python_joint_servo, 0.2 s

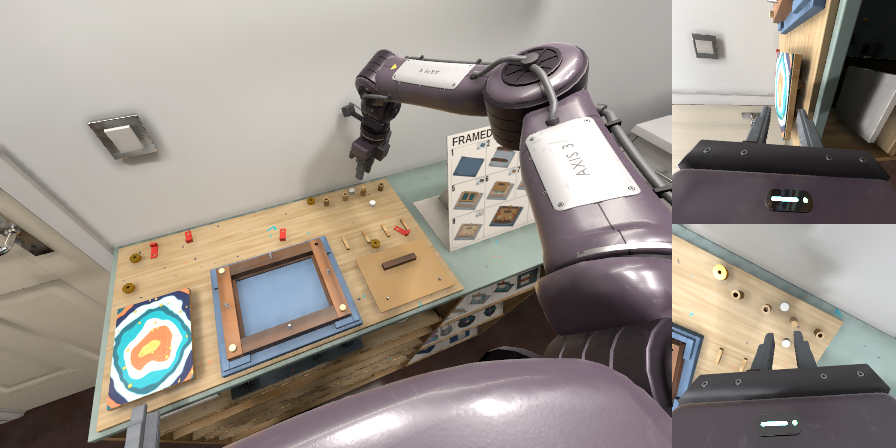R joints 101 28 -127 52 -61 28 88, 660 -306 120, 11 7 -99, 51 -86 -1, 26. L joints -30 61 -69 118 84 8 -56, 277 265 51, 99 1 -16, -16 0 -99, 36. Torso joints 822. Base. Camera 126 -26 637, 58 -22 -78, -35 -94 0
right.servo_j([1.763, 0.491, -2.223, 0.901, -1.065, 0.488, 1.541])
right.gripper.move(0.026)
left.servo_j([-0.523, 1.058, -1.208, 2.052, 1.458, 0.134, -0.971])
left.gripper.move(0.036)
torso.move(0.822)
base.move(0.000, 0.000, 0.000)

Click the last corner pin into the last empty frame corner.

right.servo_j([1.668, 0.447, -2.177, 0.740, -1.078, 0.488, 1.458])
left.servo_j([-0.523, 1.059, -1.208, 2.053, 1.459, 0.135, -0.971])
